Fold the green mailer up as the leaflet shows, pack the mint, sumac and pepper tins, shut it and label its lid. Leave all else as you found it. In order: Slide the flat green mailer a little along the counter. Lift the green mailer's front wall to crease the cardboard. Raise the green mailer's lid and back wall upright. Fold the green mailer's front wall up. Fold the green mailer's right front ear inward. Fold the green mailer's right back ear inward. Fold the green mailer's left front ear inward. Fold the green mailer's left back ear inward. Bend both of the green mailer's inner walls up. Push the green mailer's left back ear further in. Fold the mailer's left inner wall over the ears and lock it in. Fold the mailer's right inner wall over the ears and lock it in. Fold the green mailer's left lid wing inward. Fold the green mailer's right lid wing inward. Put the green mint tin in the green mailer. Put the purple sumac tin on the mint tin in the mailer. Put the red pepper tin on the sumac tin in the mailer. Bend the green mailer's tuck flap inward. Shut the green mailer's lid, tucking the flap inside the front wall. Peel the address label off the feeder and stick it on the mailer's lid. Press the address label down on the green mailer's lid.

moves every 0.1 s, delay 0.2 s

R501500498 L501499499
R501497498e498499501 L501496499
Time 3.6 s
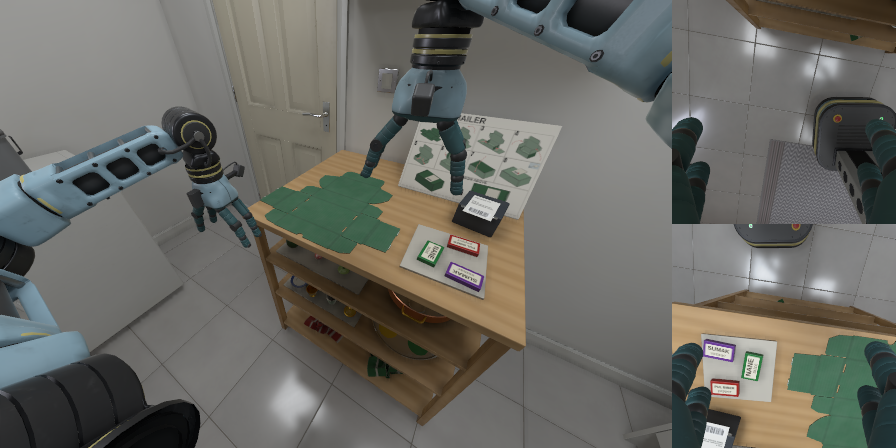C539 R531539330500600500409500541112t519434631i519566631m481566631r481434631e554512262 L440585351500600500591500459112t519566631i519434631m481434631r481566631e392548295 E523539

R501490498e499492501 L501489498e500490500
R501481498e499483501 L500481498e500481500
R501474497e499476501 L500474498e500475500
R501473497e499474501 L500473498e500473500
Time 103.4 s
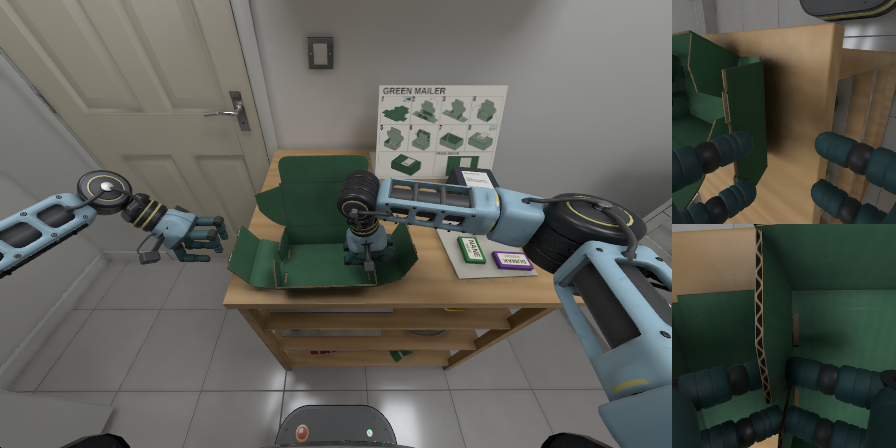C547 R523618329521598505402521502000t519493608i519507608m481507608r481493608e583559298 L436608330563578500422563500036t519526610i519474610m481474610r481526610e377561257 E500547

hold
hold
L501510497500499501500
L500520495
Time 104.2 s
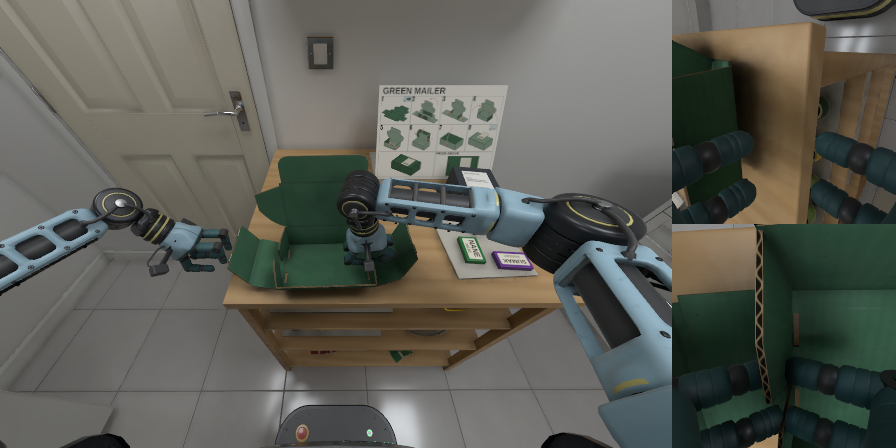C547 R523618329521598505402521502000t519493608i519507608m481507608r481493608e583559298 L435617328562579501421562499036t519526610i519474610m481474610r481526610e377562256 E500547

L528499499500500504500
L531493500500500499500
L531489500500500493500
L529486500501500488500
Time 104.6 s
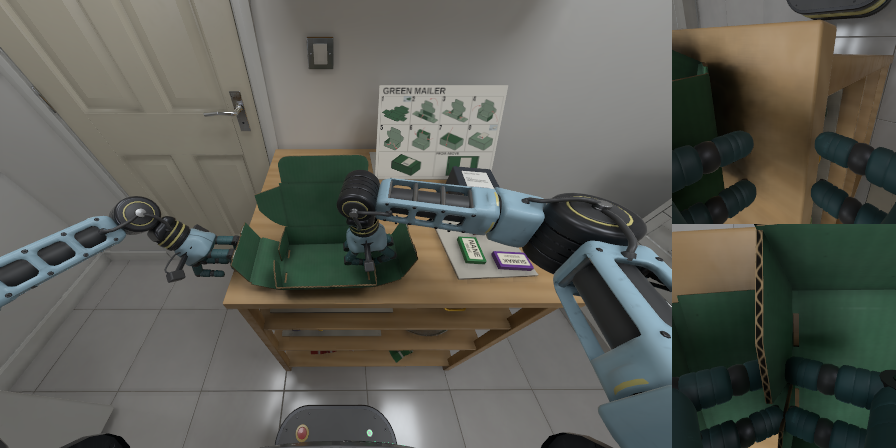C547 R523618329521598505402521502000t519493608i519507608m481507608r481493608e583559298 L441620328558582501418558498036t519526610i519474610m481474610r481526610e377564258 E500547

L528484500501500487500
L527482500501500489500
L527482500500500492500
L528483500500500496500
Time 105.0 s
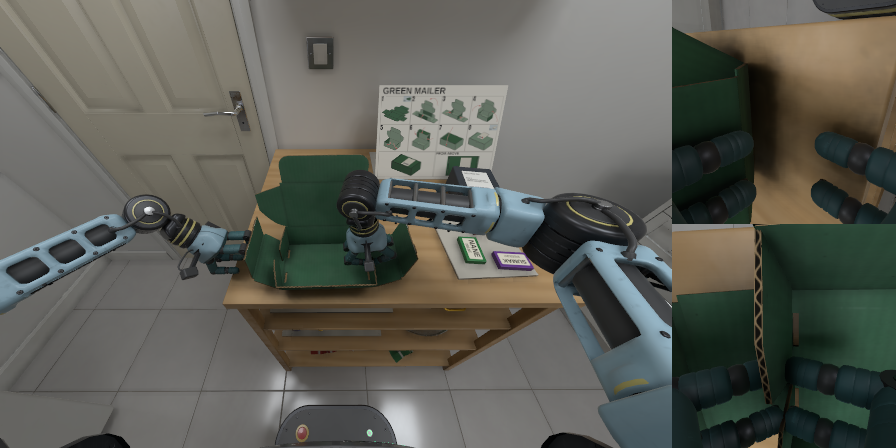C547 R523618329521598505402521502000t519493608i519507608m481507608r481493608e583559298 L451616328567574501426567499036t519526610i519474610m481474610r481526610e378565260 E500547

L530486500t500501501
L532488500i500499501
L533492500
L532495500m500499501e509503517
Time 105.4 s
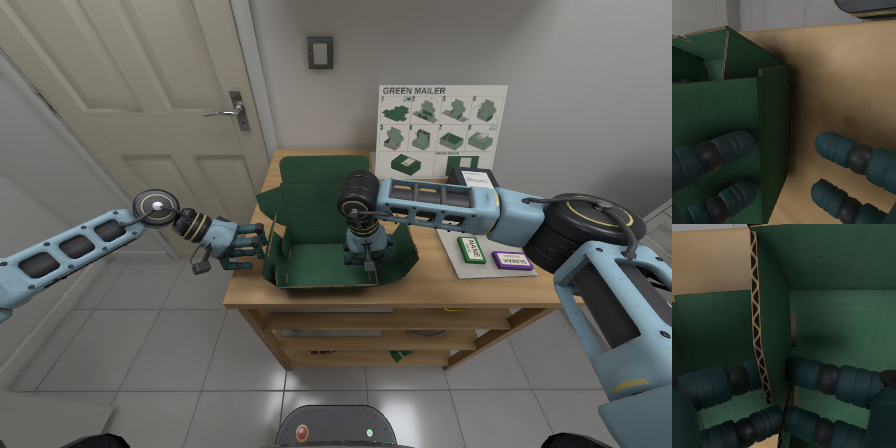C547 R523618329521598505402521502000t519493608i519507608m481507608r481493608e583559298 L460611328570571501429570499036t519526611i519474610m481474610r481526610e380566262 E500547

L527496500
L521495499i500498501
R501502501 L517495499
R501504503 L515495499
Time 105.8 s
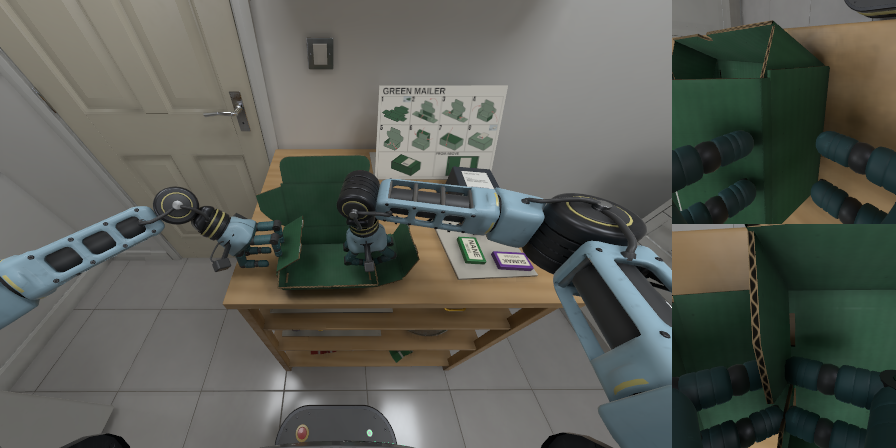C547 R523618329521598505402521502000t519493608i519507608m481507608r481493608e583559298 L469609328570571501429570499036t519527611i519474611m481474611r481526610e382568267 E500547

R500505505
R501507505
R501509506
R502511506t500507494i500492494m500493496
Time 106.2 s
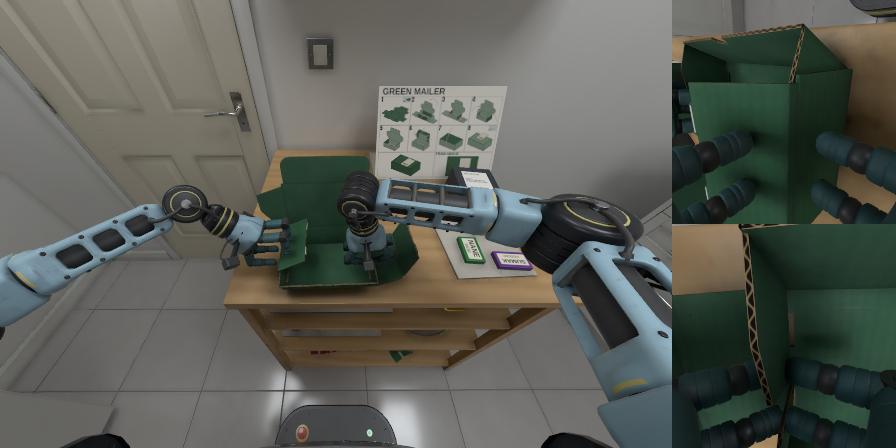C547 R523619331520598506402520501000t519493608i519507608m481507607r481493608e583560298 L473608329570571501429570499037t519527611i519473611m481474611r481526610e384568271 E500547

R502513506 Li500500499
R502515506t500506496i500491493m500492495
R503517506
R503518504
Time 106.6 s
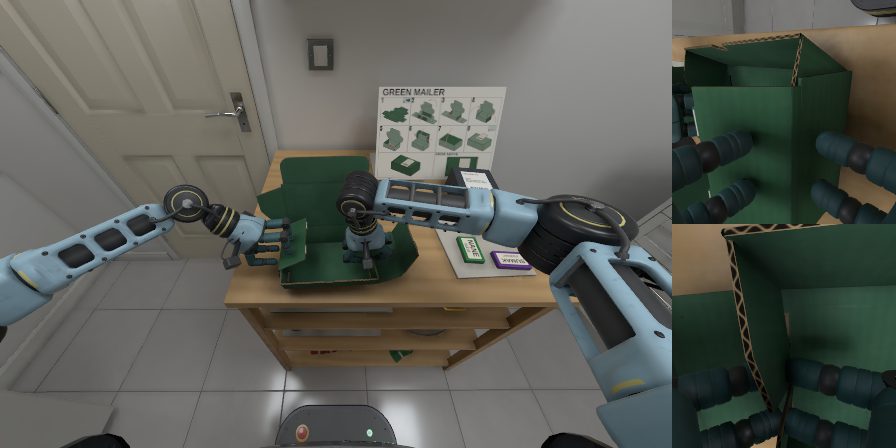C547 R523620333520598506402520501000t519493607i519507607m481507606r481493607e582560299 L474608329570571502429570499037t519527611i519474611m481473611r481526610e384568272 E500547

R503518503
R503518501 Li500499501
hold
hold
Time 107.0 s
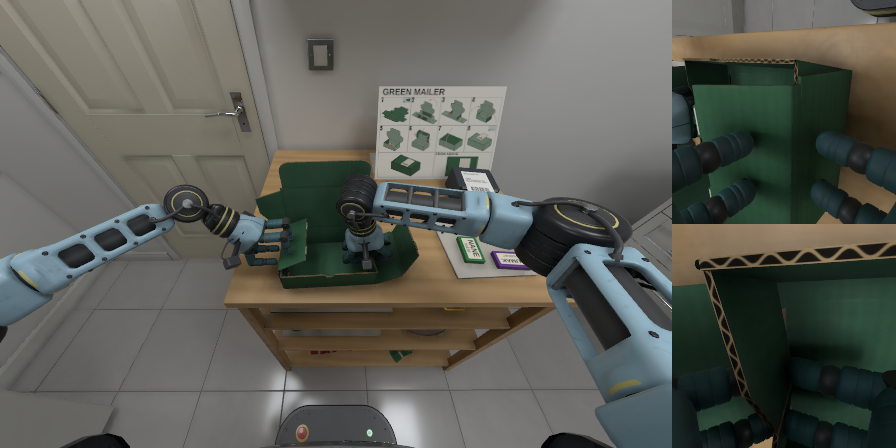C547 R523623334520598506402520501000t518493607i519507607m481506604r481492607e581561299 L474608329570571501429570499036t519527611i519474610m481473611r481526610e384568271 E500547

R503512499m500494499
hold
hold
hold
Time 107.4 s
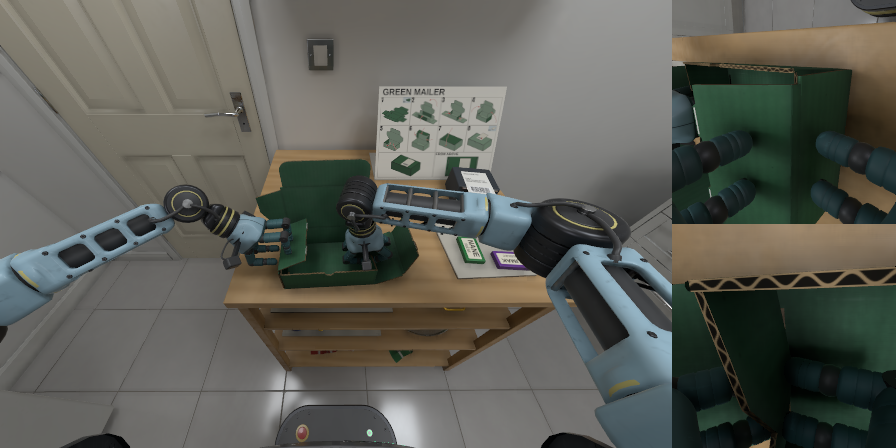C547 R523623334520598506402520502000t518493607i519507607m481505603r481492606e581562299 L474608329570571501429570499037t519527611i519473611m481473611r481526610e384568271 E500547

hold
L502500501
L503500501m500501500
hold
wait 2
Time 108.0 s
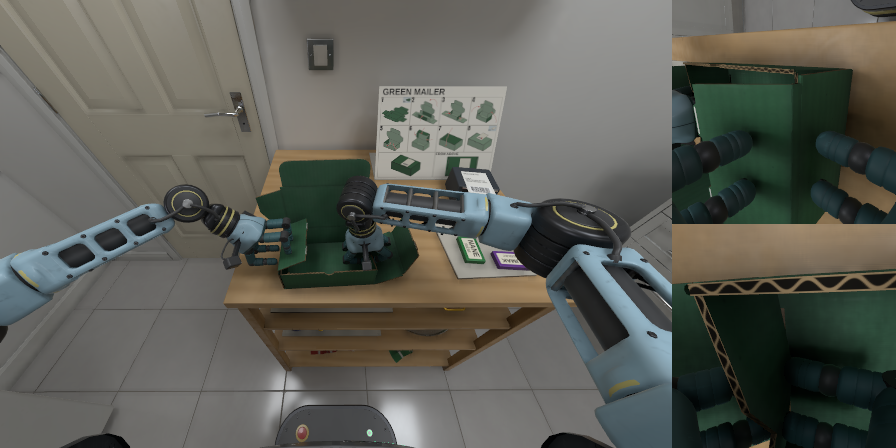C547 R523624334520598506402520502000t518493607i519507607m481505603r481492606e581562299 L474608329570571501429570499037t519527611i519473611m481474611r481526610e384568271 E500547

R502512499 Lm500499500
hold
R502513499
R503514500
hold
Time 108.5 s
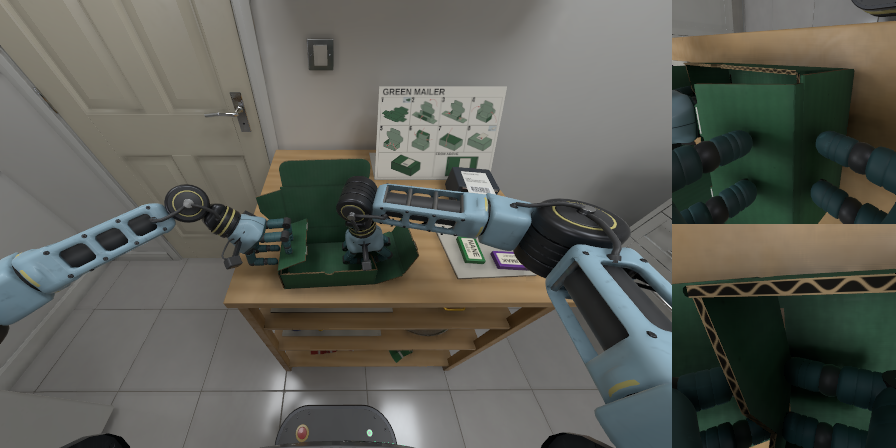C547 R523624334520598506402520502000t518493607i519507607m481505603r481492606e581562299 L474608329570571502429571499037t519527611i519473611m481474610r481526610e385569272 E500547

hold
Li500501499
hold
hold
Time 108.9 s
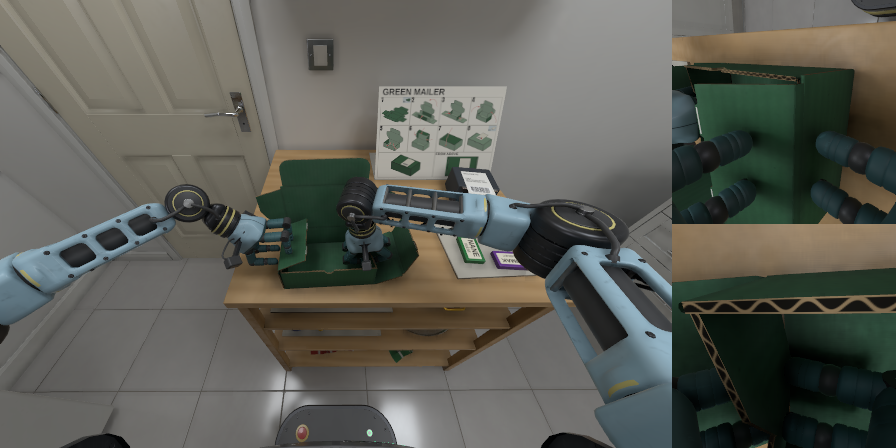C547 R523624334520598506402520502000t518493607i519507607m481505602r481492606e581562299 L474608329570571501429570499037t519527611i519473611m481474610r481526610e385569272 E500547

R502509499 L503503501499500507500
R502508499 L504506502499499514500m500499501
R502506499 L506509502499499520500i500499501
R502504499 L506509502499499522500
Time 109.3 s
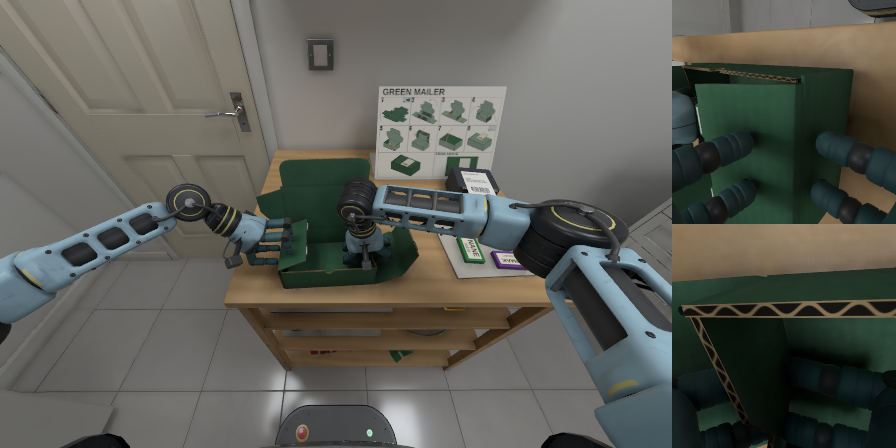C547 R523624334520598506402520502000t518493607i519507607m481505602r481492606e581562299 L474608329568573501427568498036t519527611i519474610m481474610r481526610e385568272 E500547

R502503499 L506509502501499523500
R502502499 L504509503502498523500
R501500499 L503509503504498523500
R501499499 L502509503505498523500
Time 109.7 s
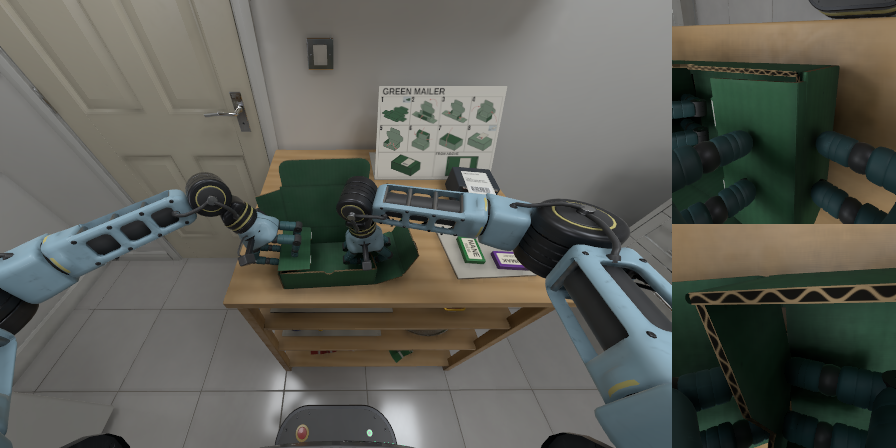C547 R523624334520598506402520502000t519493608i519507607m481505603r481492607e581562299 L475611330549587502413549498037t519527611i519474611m481473611r481526610e389567279 E500547

L501509503506499523500
Ri500491494m500493496r500510492 L501509503506499522500
L500506502504499516500
hold
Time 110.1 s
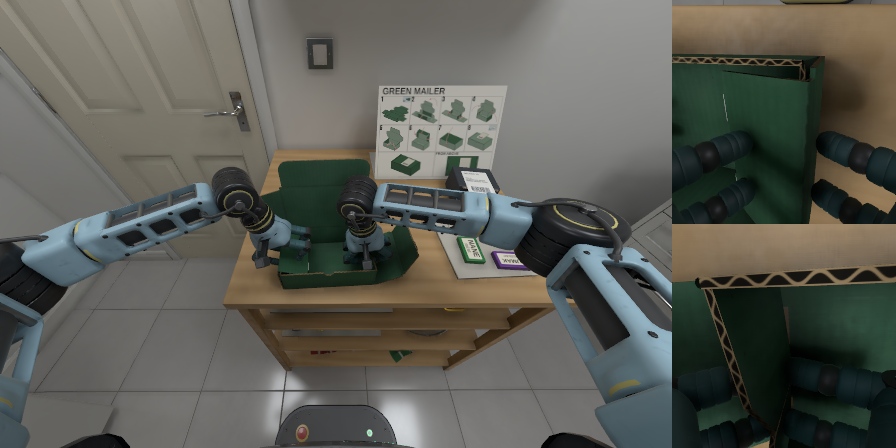C547 R523623333520598506402520501000t519493608i519507607m481506605r481492608e581561298 L475614331526596508403526498037t519527611i519474611m481473611r481526610e395565285 E500547

hold
hold
Rm500492495
hold
